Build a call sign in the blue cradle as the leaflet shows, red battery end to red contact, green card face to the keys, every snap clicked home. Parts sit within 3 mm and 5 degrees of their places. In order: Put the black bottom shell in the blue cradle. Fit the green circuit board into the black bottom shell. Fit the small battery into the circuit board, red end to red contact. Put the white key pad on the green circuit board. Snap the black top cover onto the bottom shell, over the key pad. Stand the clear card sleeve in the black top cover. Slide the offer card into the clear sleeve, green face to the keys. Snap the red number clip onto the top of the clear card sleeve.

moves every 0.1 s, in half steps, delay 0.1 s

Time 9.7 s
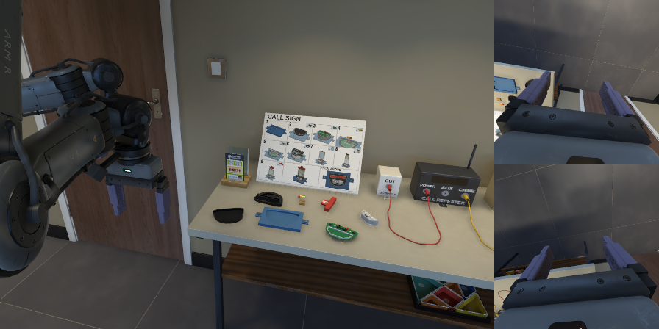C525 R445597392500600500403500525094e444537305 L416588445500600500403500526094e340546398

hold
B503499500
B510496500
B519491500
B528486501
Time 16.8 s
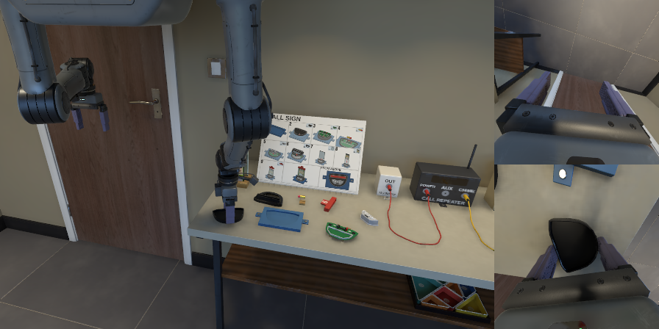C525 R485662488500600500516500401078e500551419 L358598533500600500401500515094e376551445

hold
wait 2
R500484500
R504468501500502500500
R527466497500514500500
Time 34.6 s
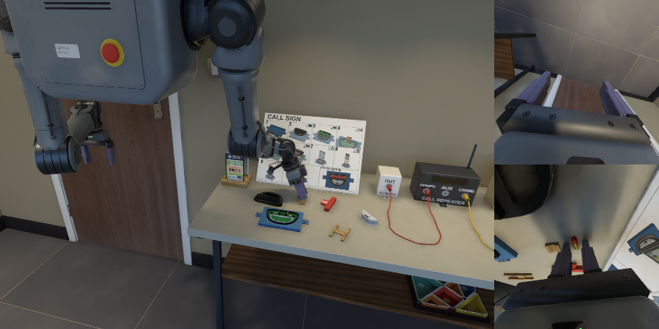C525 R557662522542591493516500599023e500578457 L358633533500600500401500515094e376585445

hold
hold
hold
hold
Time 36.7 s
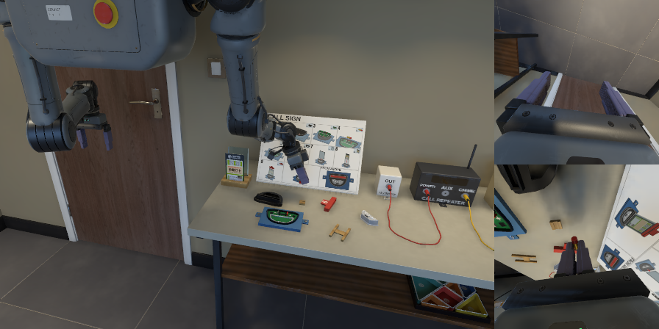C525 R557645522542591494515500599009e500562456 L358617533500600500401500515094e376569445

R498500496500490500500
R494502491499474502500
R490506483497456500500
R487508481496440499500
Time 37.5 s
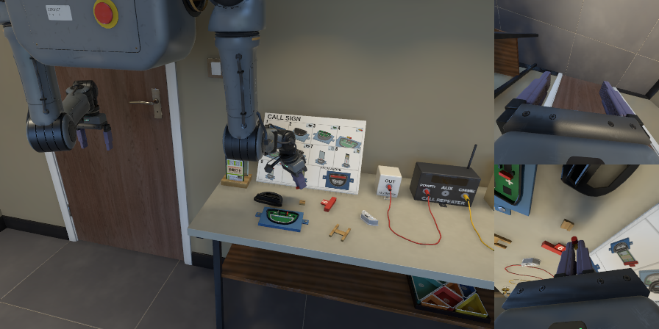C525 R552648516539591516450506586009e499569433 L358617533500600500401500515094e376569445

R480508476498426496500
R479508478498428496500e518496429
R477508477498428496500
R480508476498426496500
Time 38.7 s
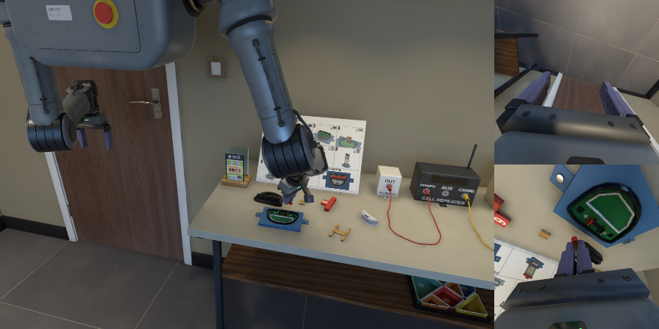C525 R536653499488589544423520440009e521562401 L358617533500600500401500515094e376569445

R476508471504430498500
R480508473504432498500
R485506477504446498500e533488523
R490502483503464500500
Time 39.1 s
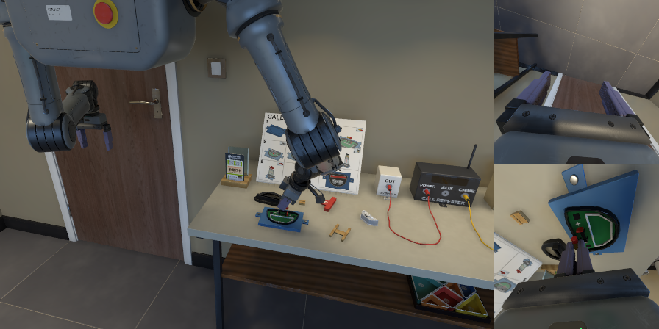C525 R531655492468588535467524409009e535557405 L358617533500600500401500515094e376569445

R493502490500482500500
R498502499500494500500
R500500503
hold
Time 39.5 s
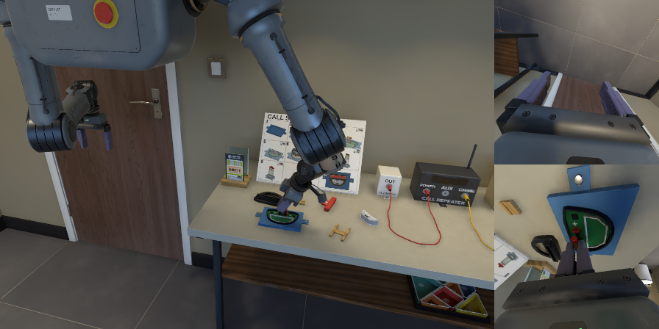C525 R530655491465588532475524406009e536557407 L358617533500600500401500515094e376569445

hold
R501504498497500490500
R502508497495498482500
R500508497495498482500
R501508498496500488500
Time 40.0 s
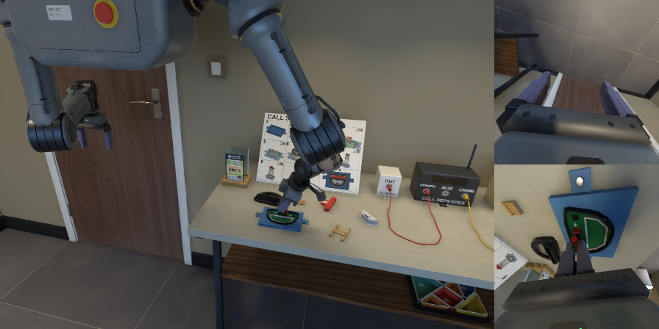C525 R531656490470591530478524406009e536557406 L358617533500600500401500515094e376569445

R497506500
R494504501502500501500
R496504502504500512500
R500506500505500523500
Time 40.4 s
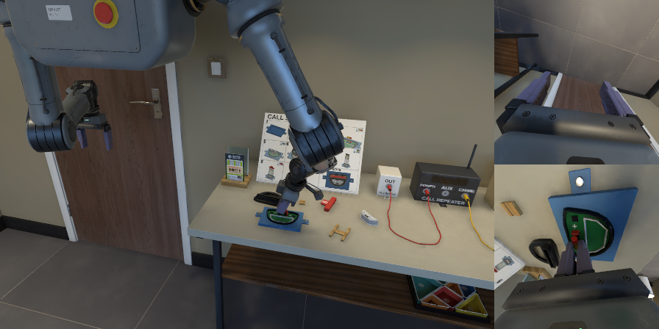C525 R530657490474592529479524405009e535557406 L358617533500600500401500515094e376569445

R504508501505500518500
R503512500
R501516498
R500518497
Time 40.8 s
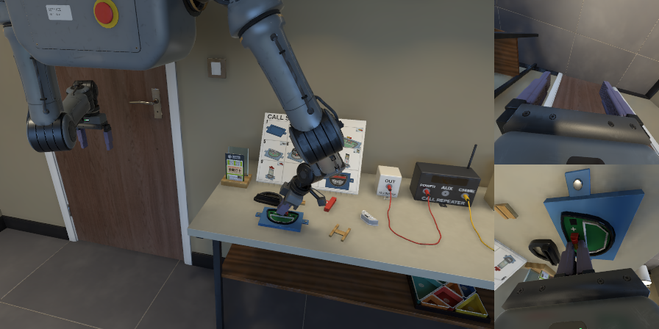C525 R530658491464588532476524406009e536557409 L358617533500600500401500515094e376569445

hold
hold
R500506500
R500500500498500499510
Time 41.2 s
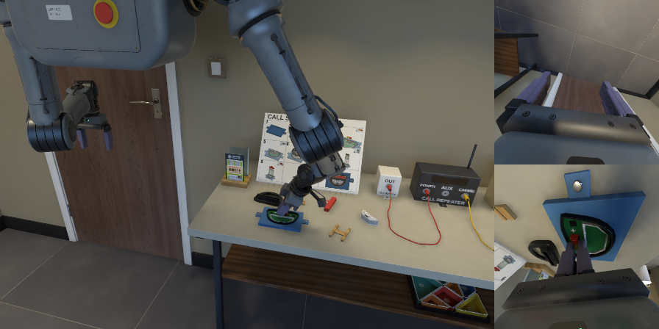C525 R530659491464587532476525406009e536557409 L358617533500600500401500515094e376569445

R500500500500500497504
R500500500
hold
hold
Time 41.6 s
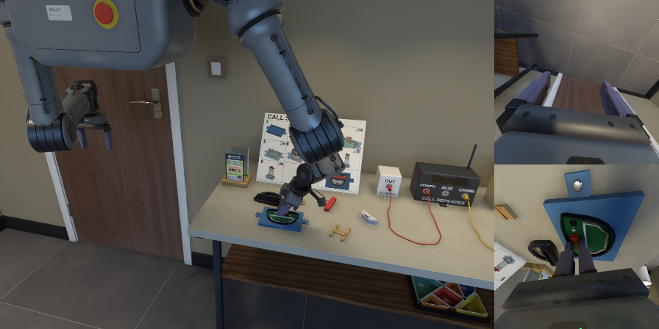C525 R530659490464588532476524406013e536557409 L358617533500600500401500515094e376569445

hold
hold
R498482496
R500462493500504500527
R516456492498522499500
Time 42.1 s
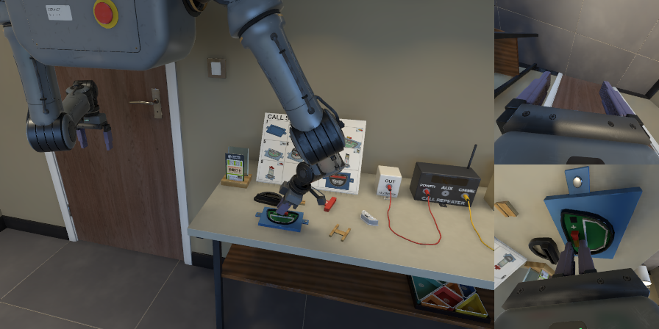C525 R530655490465588532475525406013e537556405 L358617533500600500401500515094e376569445

R531460495495542497500e483496448
R543472498492560497500e466504451
R550486501492572497500
R556490500492576497500
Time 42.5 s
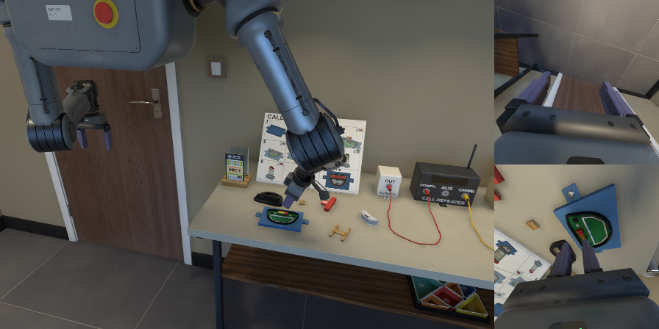C525 R538649489480590538445522420032e533556397 L358617533500600500401500515094e376569445

R557490499492576497500
R557492499491576499500
R556492498490576500500
R554490496490576500500e452522515
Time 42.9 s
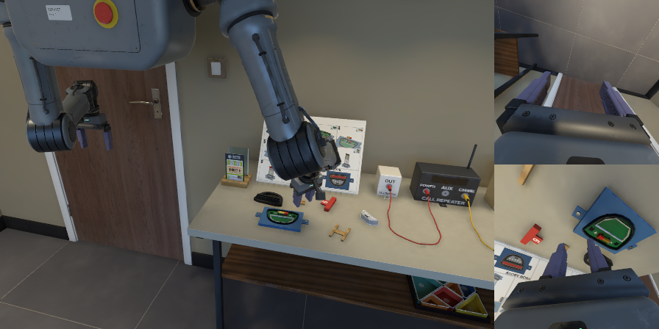C525 R550647489503593537409518463040e524559393 L358617533500600500401500515094e376569445

R552490495492576501500
R550492496492576504500
R552490495492576504500
R552490495494576505500
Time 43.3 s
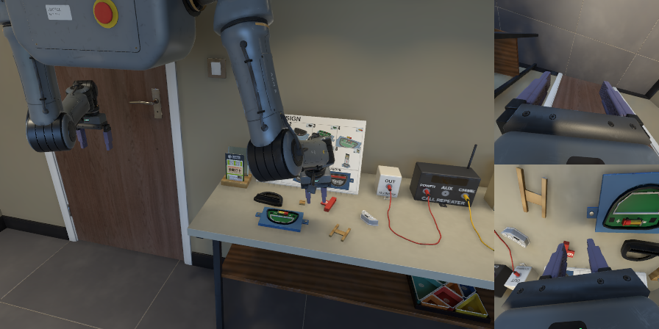C525 R563644487520596521404515526040e513565400 L358617533500600500401500515094e376569445

R550490496495576507500
R548490495494576508500
R548490495494576508500
R547490496497576508500
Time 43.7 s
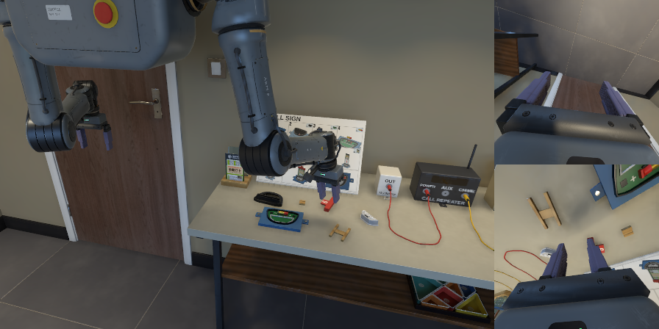C525 R573642486522597507429511569040e510567409 L358617533500600500401500515094e376569445

R545490495499576509500
R545490495501576508500
R546488498503576507500
R546488498503576507500
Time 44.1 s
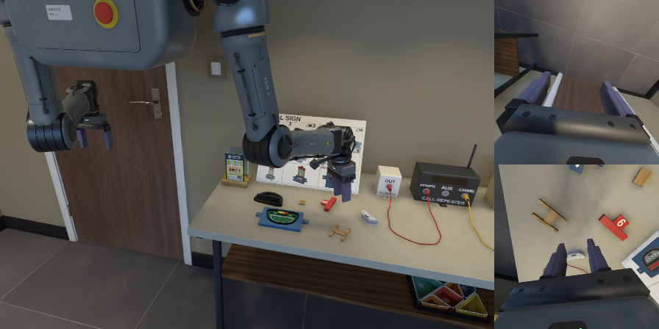C525 R583640485516599496479508597040e512568422 L358617533500600500401500515094e376569445

R546488498504576508500
R546490498505576506500
R544490500505576506500
R546490501507576505500
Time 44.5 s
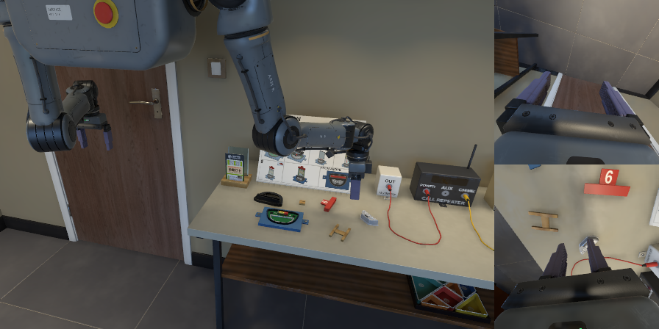C525 R594638485504600493544504590040e520564437 L358617533500600500401500515094e376569445

R548488502508574503500
R545488502509572501500
R542490500507570500500
R533492501506554499500
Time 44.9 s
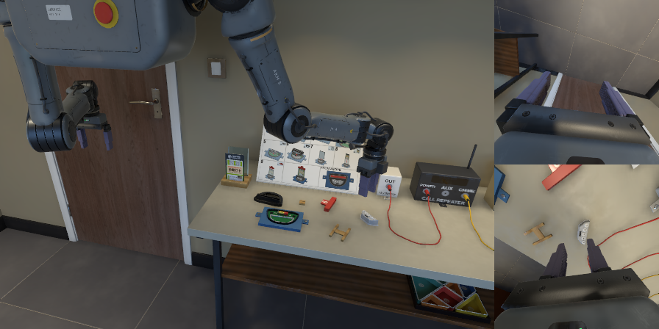C525 R603635485500600498581501558040e525560445 L358617533500600500401500515094e376569445

R523494502504536498500
R510498500503518500500
hold
hold
